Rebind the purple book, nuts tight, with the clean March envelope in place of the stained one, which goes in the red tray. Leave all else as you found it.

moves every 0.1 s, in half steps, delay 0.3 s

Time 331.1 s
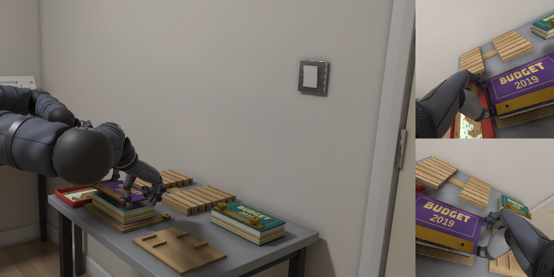C512 R462602517490598516585500553050t514514624i524579625m506579625r490540566l479539560e454545415 L429602556515598487434500425050t514485624i524421626m506421625r490460566l479461560e360554612

R486514511 L507512489
hold
Rt518498499 Li502500500
L507498486
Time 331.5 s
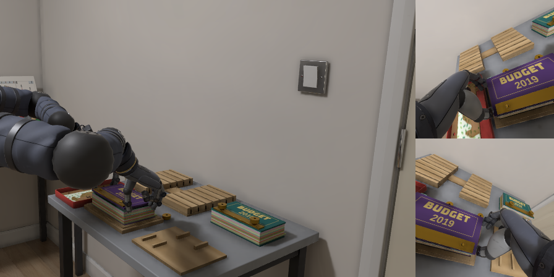C512 R462605517490598516585500553050t514514625i524579625m506579625r490540566l479539560e454547416 L429606557515598487434500425050t514486624i524421625m506421625r490460566l479461560e360556612

hold
Li502500501
R494500505 L501498494
R502502493 L492500506
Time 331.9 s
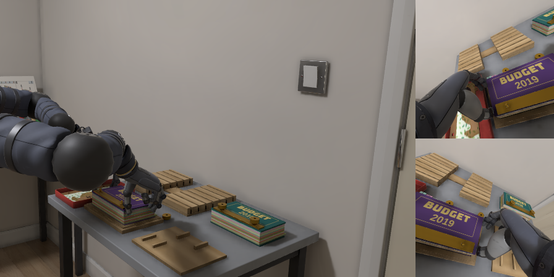C512 R462606517490598516585500553050t514514624i524579625m506579625r490540566l479539560e454547416 L429606557515598487434500425050t514486624i524421625m506421625r490460566l479461560e360556612

R509504485 L486504514t515502500i501500500
R512502483t512499499i499500500 L483504517t511502500i499500500
R510502487t506500499e495494488 L488502510t506501500i498500500
Rt501500500e499492496 L494500505t503500500
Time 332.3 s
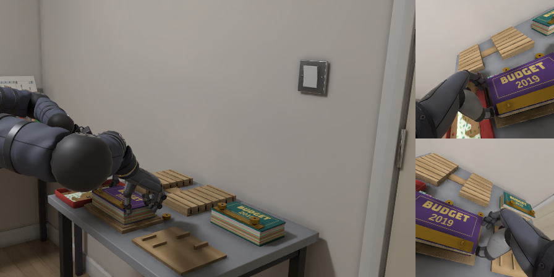C512 R463607515489598517584500554051t522513625i525579625m506579625r490540566l479539560e453547413 L427607558515598486433500426051t521487625i526421626m506421625r490460566l479461560e357556613

Rt493501501 Lt490498500
Rt488501501 Lt487498500
Rt488501500 Lt488498500
R502484499 L498484501
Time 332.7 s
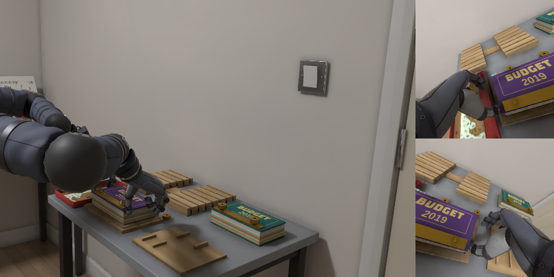C512 R465607513489598517585500553051t529513624i524579625m506579625r490540566l479539560e452546412 L425607560516598486433500425052t529488625i524421626m506421625r490460566l479461560e355556614

R503460497t496500500 L498460504e501474504
R501444494 L496446501t499500500e501466507
R495444491 L493444498e504470502
R495462491500502500500 L493460498e501476504
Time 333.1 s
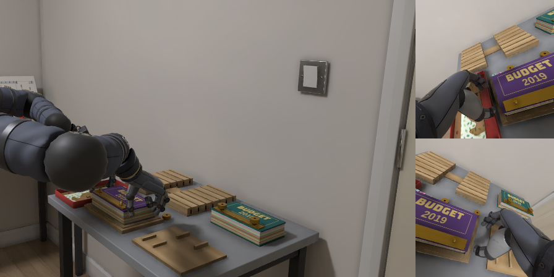C512 R465605513489598517585500553050t516514624i524579625m506579625r490540566l479539560e452545411 L425605560516598486433500425050t516486625i524421626m506421625r490460566l479461560e355554615

L496482498e501488502
hold
R501500502
hold
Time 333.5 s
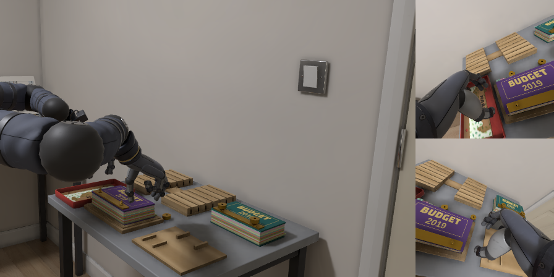C512 R464595512489598517585500553050t515514625i524579625m506579625r490540566l479539560e451542409 L424595560516598486433500425050t515486625i524421626m506421625r490460566l479461560e355549616

Lt500501500i500498500m500501500
Lt500507501i498491501m499512495
Lt500517501i495482501m499529477
Lt500522499i494478498m500532459
Lt500519497i493484496m499519461
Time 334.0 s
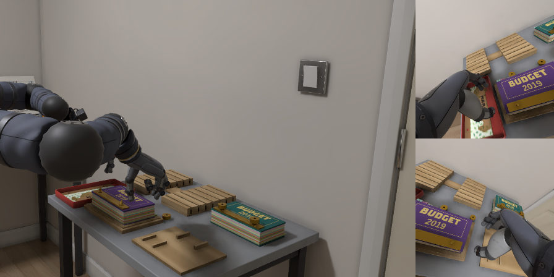C512 R464595512489598517585500553050t515514625i524579625m506579625r490540566l479539560e451542409 L424595560516598486433500425050t515486625i524420626m506422625r490460566l479461560e355549616

Li498492497m500506476
Li498495498m501501490
Lm501501495
hold
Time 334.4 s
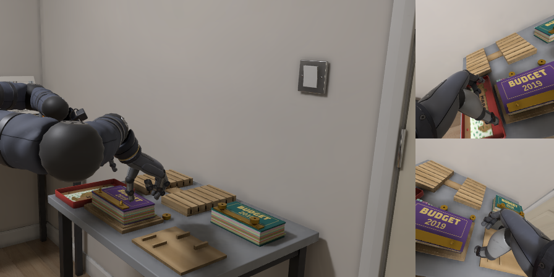C512 R464595512489598517585500553050t515514625i524579625m506579625r490540566l479539560e451542409 L424595560516598486433500425067t515509624i516399625m505455582r490460566l479461560e355549616

Ri500501500m500499500 L500500500502500499500m500501498
Rt500494501i498508502m499489495
Rt500485501i495517501m499474480
Rt500478499i494522498m500468462
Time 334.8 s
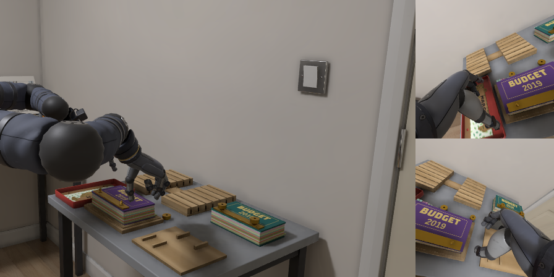C512 R464595512489598517585500553050t515514625i524579625m506579625r490540566l479539560e451542409 L424595560516598486433500425070t515512623i516398625m506456575r490460566l479461560e355549616

Rt500481497i493517496m501478458
Rm501491471
Rm501499489
Rt500498500m500500496
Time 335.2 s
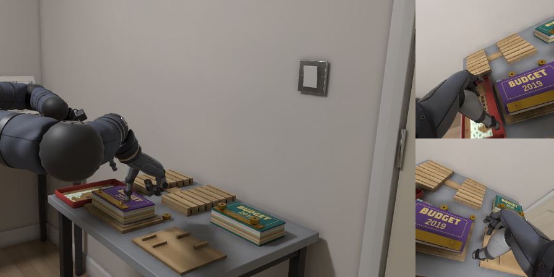C512 R464595512489598517585500553063t515496625i518600625m505548595r490540566l479539560e451542409 L424595560516598486433501425070t515512623i516398625m506457574r490460566l479461560e355549615

hold
R503500503502494499500t500512501i500487502 L506500501500508500500t500489502i499506501
R507500512500474497500t500517501i500481502 L520500499503526500500t500483502i499512501
R513502523498452494500t500515501i500483502 L536500496508546501500t500484501
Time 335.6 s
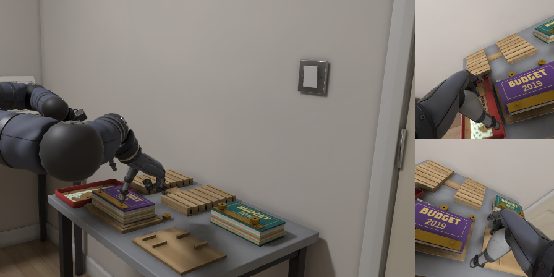C512 R464595512489598517585500553072t515488623i515606623m506544575r490540566l479539560e451542409 L424595560516598486433501425070t515512623i516398625m506457574r490460566l479461560e355549615

R520502533498436491500t500513500i500487500 L549502493511564501500t500489500
R521502537498428488500t500513500i500488500 L556504493510574500500t500490500i500506499e489484506
R521502537498424488500t500512500i500489500 L557502494510576500500t500487500i501509500e497482503
R521502537498424488500t500511500i500489500 L555502494510574500500t500488500i500509500e510480497
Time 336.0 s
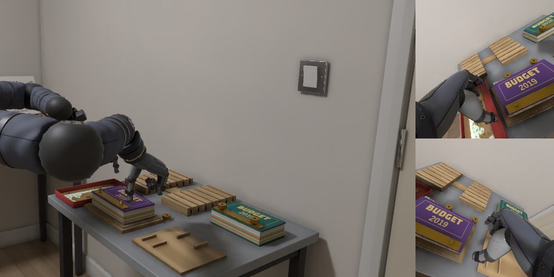C512 R466595515488598514570498572046t515504624i515587626m506544575r490540566l479539560e452541411 L429595559512598487417502444047t515496625i515410626m506457574r490460566l479461560e353548616

R521502535498426488500t500509500i500495500 L556502493510574500500t500490500i500510500
R520504533498426488500t500503499i500494499r500500499e518516563 L556502493510574500500t500493500i500511500
R519502536498426488500t502523494i503474492m500500498r500500497l500500498 L556500493510574500500t500498500i500506500
R518504537498426488500t500503499i500495499m500500499r500500499l501500500 L553504492510572500500t500501499i500503499
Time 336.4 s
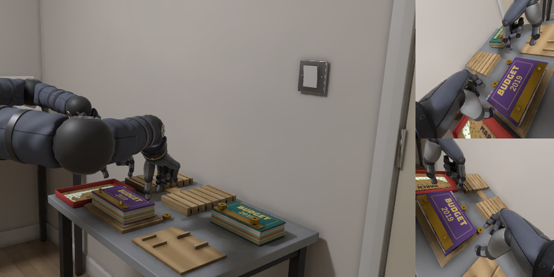C512 R471596523491599506522496598024t515519624i515573626m506544574r490540566l479539560e455543420 L441596558504599490400504496029t515482625i515419626m506457574r490460566l479461560e355544616

R515512531500432490500t502523493i503480493m500500498r500500499l500500498 L549512493509568498500t501489497i501513497m500500499r500500499l500500499
R514522527498442491500t499490503i498514504m500500501r500500501l500500501 L542522494509558498500t500498500i500503500m500499500r500500501l499500500
R510540515499462493500r500500501 L526540494506538498500t501487497i502513497m500500499r500500499l500500499
R504556507500482497500i498516504e497522528 L510556497503518500500t499504501i499496501m500500501r500500501l500500501
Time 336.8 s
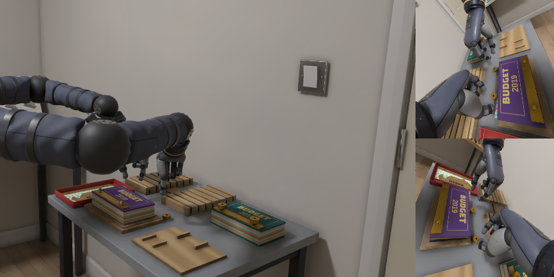C512 R475597530497600501468498595004t515532622i516559622m506544573r490540565l479539559e459547437 L453597556500600496412502548021t515478624i515428625m506457574r490460566l479461560e365544610

R500562500 L502562499
R500556500 L499556498
R502536499 L497536500
Li500499500
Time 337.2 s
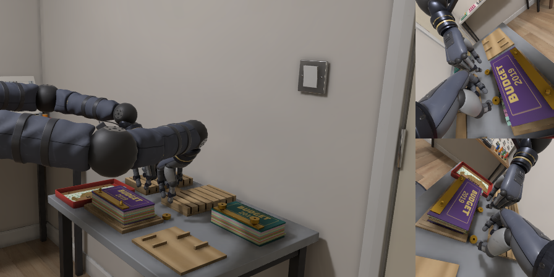C512 R477606533499600500447500585017t515524624i515569625m506544574r490540566l478539560e458552445 L458606556499600499426500567011t515471623i516435624m506457574r490460566l479461559e370551606

hold
hold
hold
R500500500
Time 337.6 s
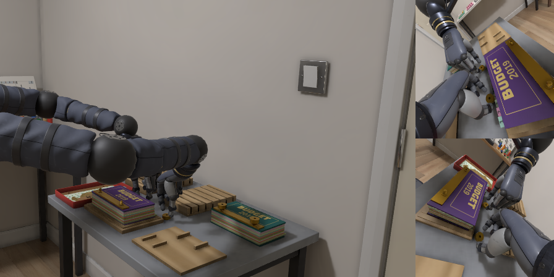C512 R477613533499600500447500585019t515523625i515570625m506544574r490540566l478539560e458554445 L457613556499600500426500567018t515476624i515430625m506457574r490460566l479461560e370554606

R500504500 L500504500
R500512500 L500512500
R500518500 L500518500
R500520500 L501518502
R500514500t500506500i500495500 L500514500t501495500i500505500
